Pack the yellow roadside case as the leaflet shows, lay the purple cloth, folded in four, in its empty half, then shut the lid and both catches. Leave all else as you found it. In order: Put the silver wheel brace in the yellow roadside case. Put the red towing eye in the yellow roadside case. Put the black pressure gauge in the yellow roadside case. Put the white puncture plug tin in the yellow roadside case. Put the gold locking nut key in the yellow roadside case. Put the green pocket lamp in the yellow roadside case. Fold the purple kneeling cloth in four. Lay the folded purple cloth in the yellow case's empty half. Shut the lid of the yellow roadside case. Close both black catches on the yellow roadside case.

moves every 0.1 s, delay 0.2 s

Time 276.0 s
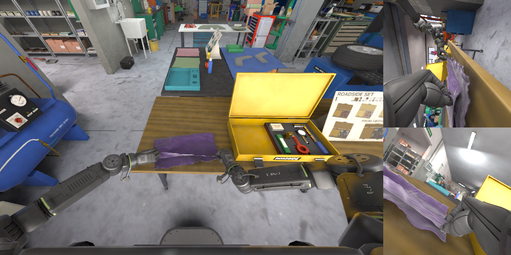C548 R535644334476583550494447585000t512534605i515541605m502539606r489539602l477540591e607576279 L458641332529568567405531510000t510467606i515459605m502460606r490462602l477460592e387593247 E500548

hold
Rt503515494i502492497m501498498r500503501l499503501 L502499499t505482493i502508497m501503498r499496501l499497501
R500498499t501498499i502504501m500512501r499513502l497513503 L503498498t503500499i502494501m500488501r499486502l496486503
Rt501479500i501524501m499529501r499528501l498526502 L505498497t503519500i502474502m500475501r499474501l498474502
R501497499t501475500i501528501m500527500r499527499l501524500 L505498496t503524499i501472500m501472500r500473499l501475500
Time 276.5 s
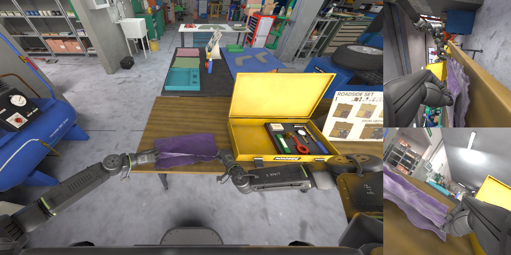C548 R535644333476583550494447585000t512534605i516541605m503540606r489540603l476542592e607577279 L458641332529568567405531510000t510467606i516459605m502459606r489459603l476458592e387593247 E500548

R501497500t501478499i501523498m501517498r501518498l503518498 L505498496t501523499i501477498m502482499r501482498
R501497500t500489499i501512498m502508498r501508498l502509498 L505498496t500512499i500489498m501492499r501491499
R500497499l501505499 L505498496t500504499i500496499l501495498
Rt500499500m500502500 L505498497
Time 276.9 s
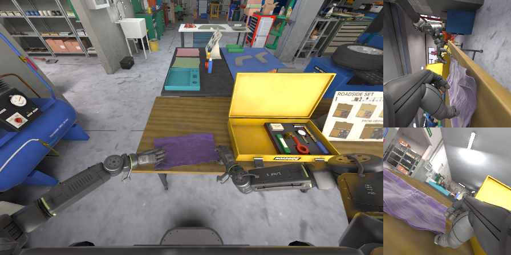C548 R535643334476583550494447585046t513510605i518568606m503568606r489569603l476569593e607576279 L460640331529568567405531510046t513490605i518431606m503431606r489431602l476432593e387592247 E500548

R500497499 L505498497
R501497498 L505498496
R506497495 L505498493
R511497490 L505499490
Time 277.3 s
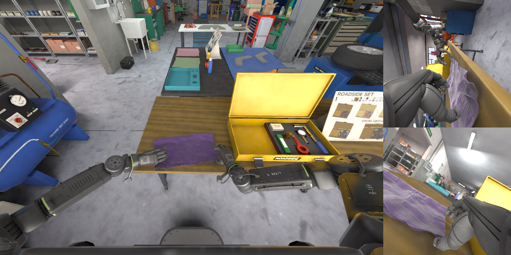C548 R535643334476583550494447585051t513507604i518571605m503571605r489571602l477573592e608576279 L461640330529568567405531510050t513492604i518429605m503430606r489429602l476428592e386592247 E500548

R516497485e513492489 L505500485
R519495484499499499500 L504501480
R517490488496495496500 L504501477
R513484496491491492500 L503500477499500500500
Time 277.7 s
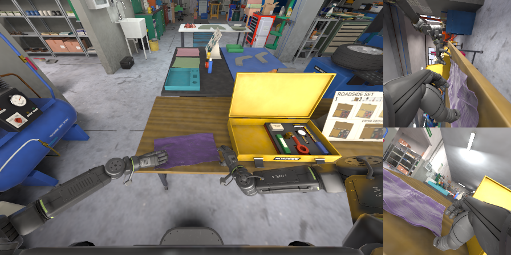C548 R538642330476583550494447585051t513507604i518571605m503571605r489571602l477573592e610575277 L463640327529568567405531510050t513492604i518429605m503430606r489429602l476427592e386591246 E500548

R505476508486486488500 L504494481496499501500
R498471516482483485500e506457508 L504487487492498502500
R494471519482482485500e499456515 L502480496488496504500
R492473517484483487500e494460517 L499475503485495504500e486453535
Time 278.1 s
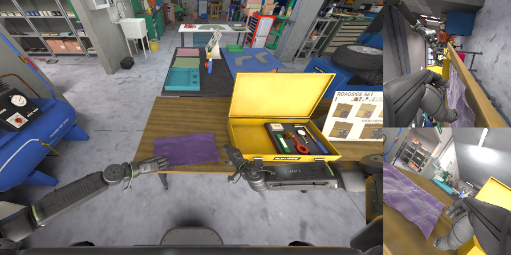C548 R542637330480590538480458588051t513507604i518571605m503571605r489571602l477573592e615567274 L464639320528570566405530508050t513492604i518429605m503430606r489429602l476427592e383589244 E500548

R492476515486484489500e490462519 L498471507484494503500
R489479513487483489500 L500469514482493504500
R482480512487477488500e473456530 L506465528477491507500
R472484510488471488500e464459535 L513467542475491509500
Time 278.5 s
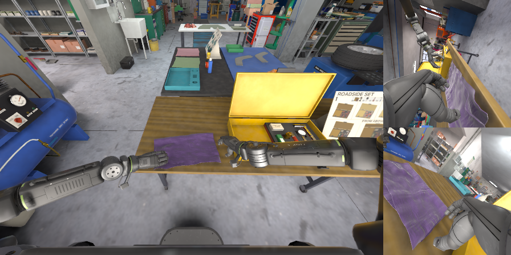C548 R540629335488598518458479588051t513507604i518571605m503571605r489571602l477573592e614553279 L464632321522580555404527499050t513492604i518429605m503430606r489429602l476427592e379575253 E500548

R463490506491465491500e459466535 L522479555479493510500
R459497500495464494500e454471534 L527493557485496509500
R463500497498469497500e457475528 L526501549490498507500
R469502494499475499500i500499500e457476524 L523504539494499505500
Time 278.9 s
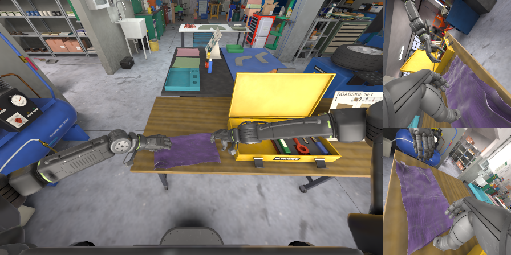C548 R531625338497600503430496571051t513507604i518571605m503571605r489571602l477573592e605541289 L468624334510593535402516486050t513492604i518429605m503430606r489429602l476427592e384577265 E500548

R474502494500479500500e459479520 L519505532496499504500
R474503495501480499500e474499515 L519506531497500504500
R466505495501474499500 L522509538496500505500
R459507492500468499500 L525509544495500506500
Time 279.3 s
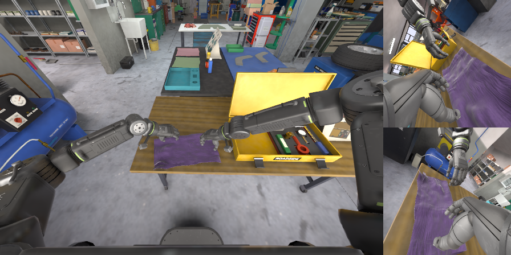C548 R521626336499600501412498547051t513507604i518570605m503571605r489571602l477573592e591533297 L475625347504596527402508483050t513492604i518429605m503430606r489429602l476427592e397580280 E500548

R458507489498465500500 L524508542495500505500
R462505489498467501500 L519506532496500504500
R469503491499474501500 L511503517
R477502493500482501500
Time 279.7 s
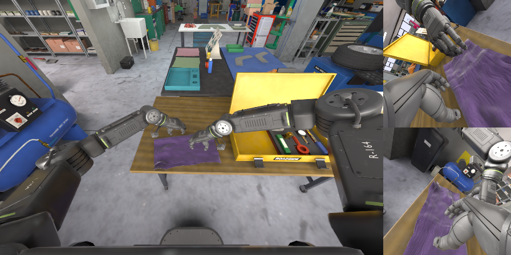C548 R508628334501600500401501516051t513507604i518570605m503571605r489571602l477573592e587544300 L482629360498598521401502483050t513492604i518429605m503430606r489429602l476427591e411581291 E500548

R486501496501490500500 L501500501
R494500498501495500500
hold
R500500499
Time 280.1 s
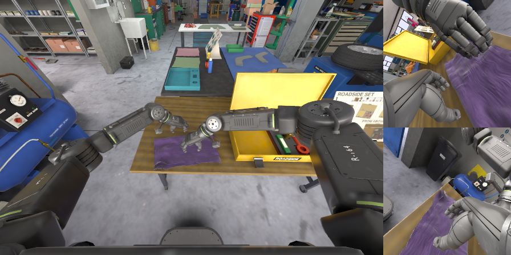C548 R501629333500600500400500496051t513507604i518570605m503571605r489571602l477573592e583553303 L484629364497598520401500483050t513492604i518429605m503430606r489429602l476427592e417581295 E500548

hold
hold
hold
R498506498 L503506499
R495513497e491507503 L507513501
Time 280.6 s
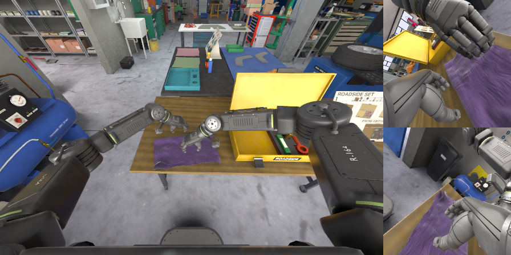C548 R501629333500600500400500495051t513507604i518570605m503571605r489571602l477573592e582554303 L484629364497598520401500483050t513492604i518429605m503430606r489429602l476427591e417581295 E500548

R490525496500501500500e484514505 L514525502
R486533495e480520505 L518533503
R487536495e483524502 L517536502
R490533496e486524500 L514533502501501500500
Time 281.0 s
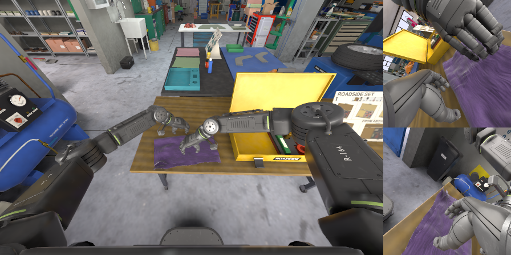C548 R499634332500600500400500495051t513507604i518570605m503571605r489571602l477573592e580555304 L487634364497598520401500483050t513492604i518429605m503430606r489429602l476427592e420582295 E500548

R494528496e489521499 L508528500
R497523497e491518499 L504522499
R499514498 L501514499
R500507499
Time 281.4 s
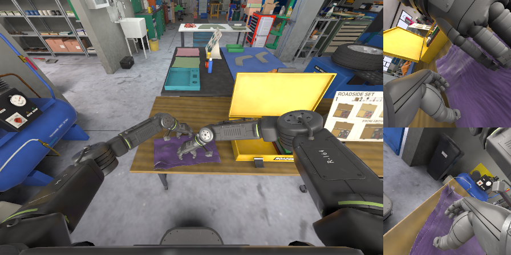C548 R496645331500600500400500496051t513507604i518570605m503571605r489571602l477573592e575563304 L491645365497598520401500484050t513492604i518429605m503430606r489429602l476427592e427587295 E500548

hold
Rt500504500i500497500m500497500r500497500l500499500 Lt500496500i500504500m500503499r500503500l500504500
Rt500506500i500494500m500495500r500495500l500496500 Lt500494500i500506500m500506499r500505500l500506500
Rr500495500 Li500506501l500506500
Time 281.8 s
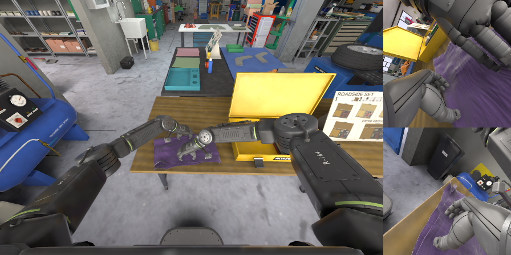C548 R496648331500600500400500496050t513507604i518570605m503571605r489571602l477572592e574565304 L491648366497598521401501484050t513492604i517429605m503430606r489429602l477428592e429588295 E500548

Rt500505500i500495500m500495500r500495500l500497500 L500501499t500495500m500505500r500505500l500506500
Rt500505500i500495500m500495500r500495500l500497500 Lt500496500i500505500m500505500r500505500l500506500
Rm500495500r500495500l500497500 Lt500496500r500505500l500506500
Rt500504500i500496500m500495500r500495500l500497500 Lt500497500i501505500m500504500r500506500l500506500
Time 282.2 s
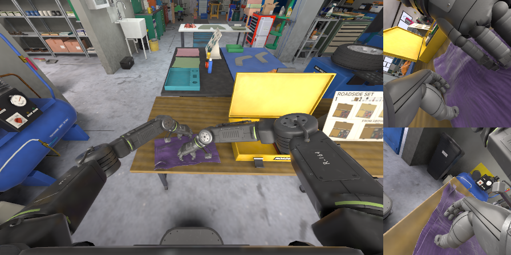C548 R495648332500600500400500496041t513512604i518565605m503565605r489564602l477568592e574565304 L491647366498598521401501484039t513486604i517432606m503437605r489435602l476436592e429588295 E500548

Rt500505500i500496500m500495500r500495500l500497500 Lt500496500i501505500m500504500r500506500l500505500
Ri500496500m500495500r500495500l500497500 Lm500504500r500506500l501505500
Rt500505500i500496500m500495500r500495500l500497500 Lt500496500i500505500m500504500r500506500l501505500
Rt500505500i500496500m500495500r500495500l500496500 Lt500496500i500505500m500504500r500506500l500505500
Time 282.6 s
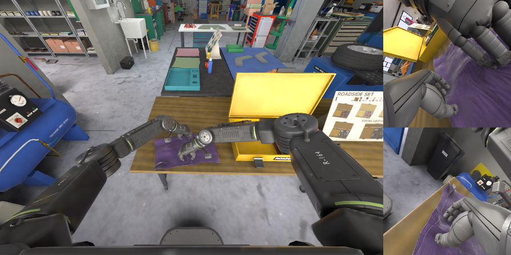C548 R496648332500600500400500496033t513514605i518560605m503560605r489558602l477564592e574565304 L491647366498598521401501484031t513482604i517435605m503442605r489443602l476443592e429588295 E500548

Rt500506500i500495500m500495500r500495500l500496500 Lt500496500m500505500r500506500l500505500
Rt500506500i500495500m500494500r500495500l500496500 Lt500496500i500505500m500505500r500506500l500505500
Rt500506500i500495500m500494500r500495500l500495500 Lt500496500m500505500r500506500l500505500
Rt500507500i500494500m500494500r500495500l501494500 Lt500496500i501505500m500505500r500506500l500505500
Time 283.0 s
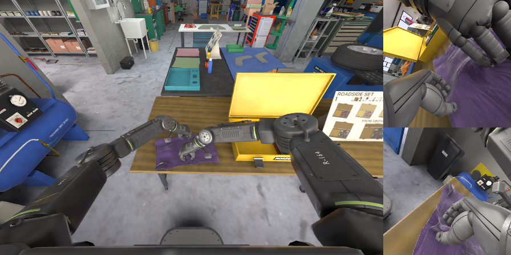C548 R495648332500600500400500496025t513518605i518556606m503555606r489552602l476559592e574565305 L491647366498598521401501484023t513478604i517438605m503447605r489450603l477449592e429588296 E500548

Rt500507500i500493500m500494500r500495500l501494500 Lt500495500i501505500m500505500r500506499l500505500
Rt500508499i500492499m500494499r500495500l500494500 Lt500495500i501506500m500505500r500506499l500505500
Rt500508499i500491499m500494499r500495500l500494500 Lt500494500i500506500m500505500r500505500l500505500
Rt500505499i500496499m500493499r500494500l500494499 Lt500494500i500505500m500506500
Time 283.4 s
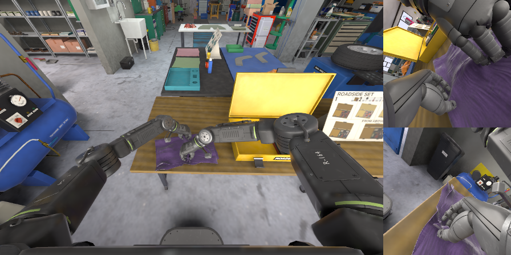C548 R495647332500600500400500496015t512523605i518553607m503548606r489546602l477552592e574565305 L492647366498598521401501484015t513474605i518441606m503453605r489458602l476456592e429588296 E500548

Rt500503499r501494500l500494499 Lt500493500i500501500m500506500
Rt501504499i499498499m501497499r501497500l500494500 Lt501492499i500501499m500507499
Rt501511497i499494498m501497498l500495500 Lt501490497i500508498m501504498r500498500l501497500
Rt502518495i499490497m501496497 Lt502483494i500512498m501506497l500498500
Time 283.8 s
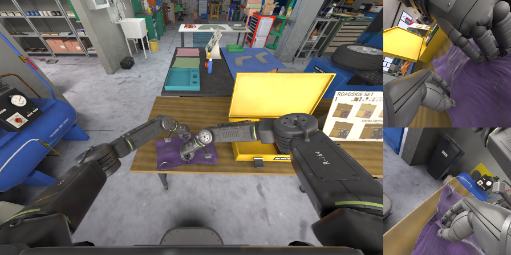C548 R495648332500600500400500496010t512524605i518548606m503544606r489540603l477545591e574565305 L492647366497598521401501484009t512472606i518443606m503457607r489461602l476460592e429588296 E500548

Rt502522493i499489496m501494497r500499499 Lt503477491i500513497m501507496
hold
Ri500492497
Li499509497m502507497
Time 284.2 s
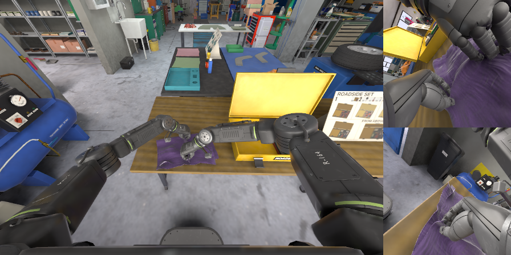C548 R496648332500600500400500496001t512530604i517544605m504543605r489540603l476541592e574565305 L491647366497598521401500484003t512469605i518449605m502458606r489459602l476458592e429588296 E500548

Rm500495498
Rt503517494i499491497r500498499l500499500 Lr500501500
hold
Rm500494497
Rt503518493i500491496
R500501499
